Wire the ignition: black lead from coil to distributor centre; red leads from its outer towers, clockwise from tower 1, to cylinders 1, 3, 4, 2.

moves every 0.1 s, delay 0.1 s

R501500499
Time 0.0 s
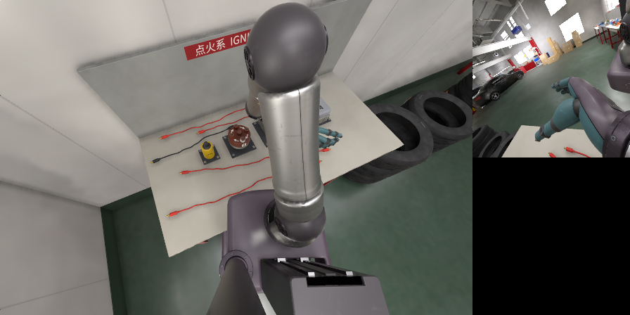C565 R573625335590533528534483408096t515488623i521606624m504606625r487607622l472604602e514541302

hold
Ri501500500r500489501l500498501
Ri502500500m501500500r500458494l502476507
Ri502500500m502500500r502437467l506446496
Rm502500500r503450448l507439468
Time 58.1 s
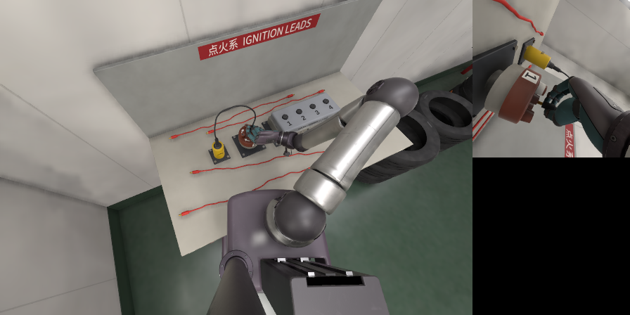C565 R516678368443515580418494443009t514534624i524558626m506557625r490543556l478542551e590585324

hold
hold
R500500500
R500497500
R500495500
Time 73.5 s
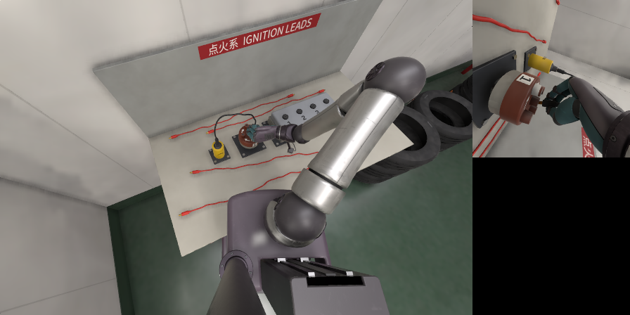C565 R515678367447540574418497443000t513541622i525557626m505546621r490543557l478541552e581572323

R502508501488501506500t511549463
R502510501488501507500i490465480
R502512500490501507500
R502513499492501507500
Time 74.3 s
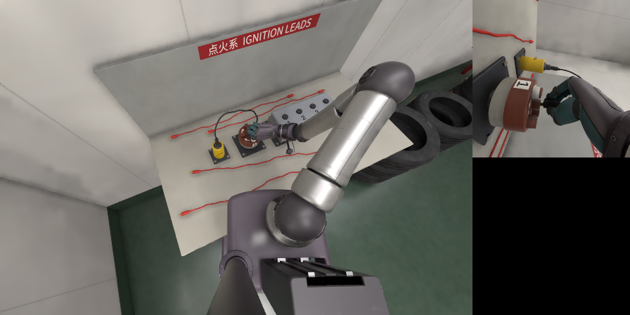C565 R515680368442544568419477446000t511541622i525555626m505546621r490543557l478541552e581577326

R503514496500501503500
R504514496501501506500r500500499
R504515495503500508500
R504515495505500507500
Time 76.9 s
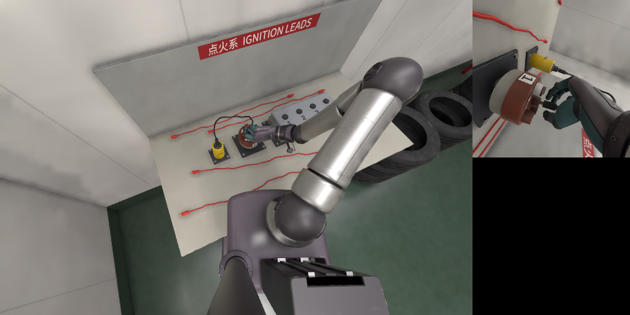C565 R515679368447538576418500443030t515524624i524569625m506568625r490540566l478540556e581572324

R502500496506500504500t500501500i500499500e515513498
R505501493511500507500l500500502
R507501491514500509500
R507501491515500510500l500500501
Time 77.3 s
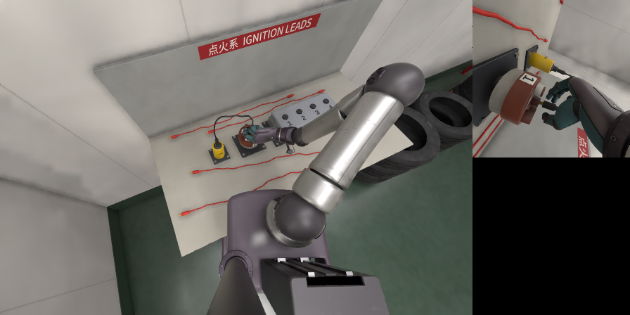C565 R516679366445528579418500443029t515525624i524569625m506569625r490540566l478540558e586578323

R505501493513500509500
R503500495
hold
Rl501499501
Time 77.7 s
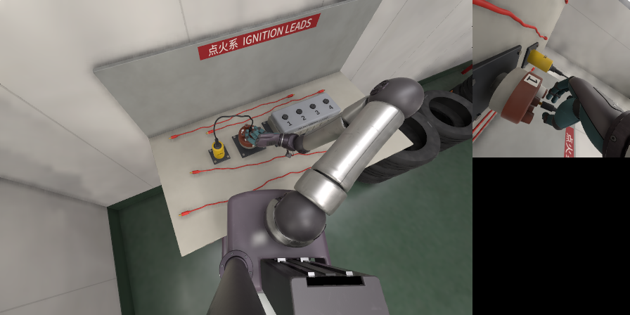C565 R517679365444515581418500443029t515525624i524569625m506569625r490540566l478540559e591584322

hold
hold
R500500499501500500500t500504500i500495500m500495500
R500501499501500501500
Rt500504500i500495500m500495500
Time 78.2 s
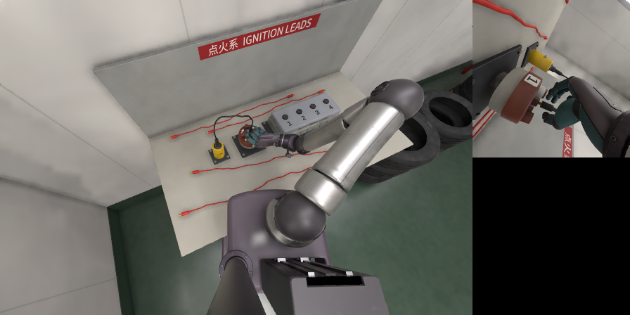C565 R517679365443514581418500443022t515528624i524565625m506565625r490540566l479539560e592585322

Rt500504500i500495500m500495500
Rt500504500i500495500m500495500
Rt500504500i500495500m500495500
Rt500504500i500495500m500494500
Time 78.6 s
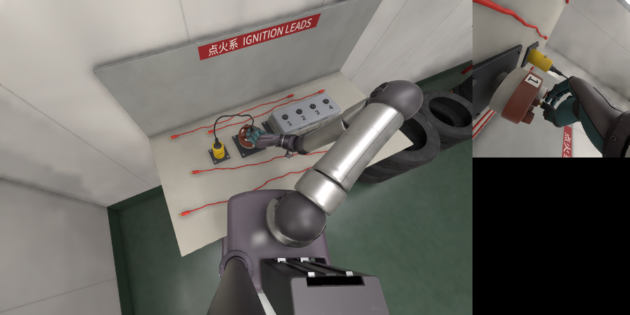C565 R517679365443514581418500443012t515532624i524559625m506560626r490540566l479539560e592585322

Rt500504500i500495500m500499500
Rt500499500i500494500
Rt500506498i499497499m500496498r500500499l500500499
Rt500508497m500495498r500500497l500501498
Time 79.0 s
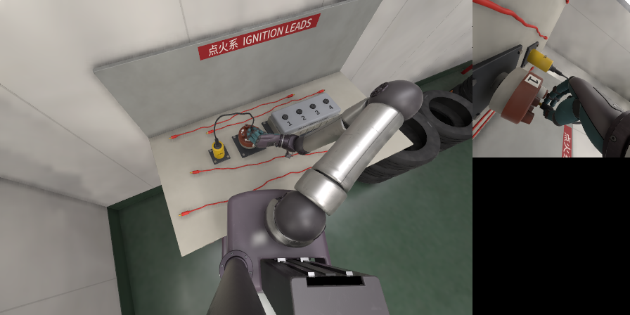C565 R517679365443514581418500443009t515532624i524556626m506558625r490540566l479539560e592585322

Rt500510497i499497498m500495498l500500498
Rt501508498i499496498r500500497l500500498
Rl500501498
Rt500505499i499497499m499497499l500501499
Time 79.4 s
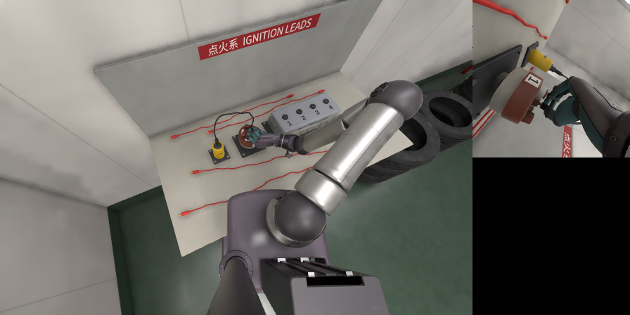C565 R517679365443514581418500443002t516537623i523554625m507555625r490540563l478539557e592585322

Rt500499500i500501500m500500501r500500501
Rt500496500i501503501m500502500l500499501
R499500500t500494501i501505501m501505500
R499500501t500492501i500507501m500507500
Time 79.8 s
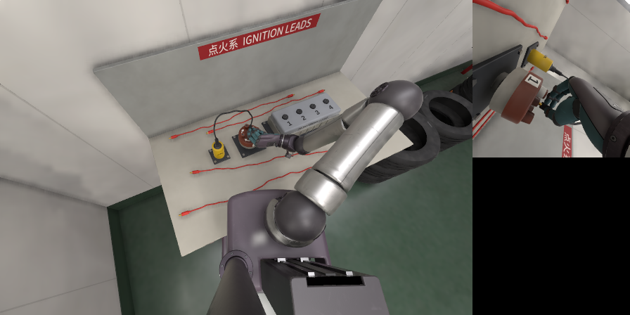C565 R517679365443514581418500443007t515535623i524557625m507557625r490540564l478539557e592585322

R498499502i500510500m500509500r500500501l501500501
Rt500496500r500500502l501500502
R498499501t500498500
hold
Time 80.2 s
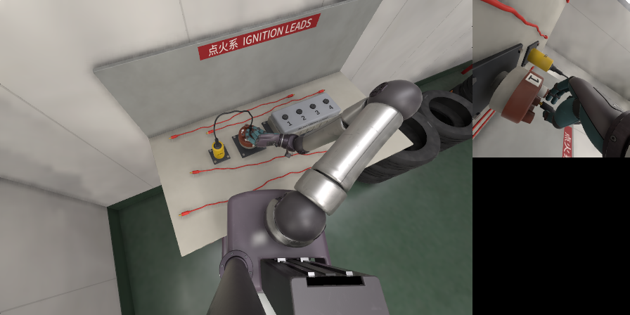C565 R517679366443514581418500443022t515529624i524566625m507566625r490540565l479539559e592585322

Rt500499500
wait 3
Rt500504500i500495500m500496500
R500499498500500499500
Ri500495500m500496500
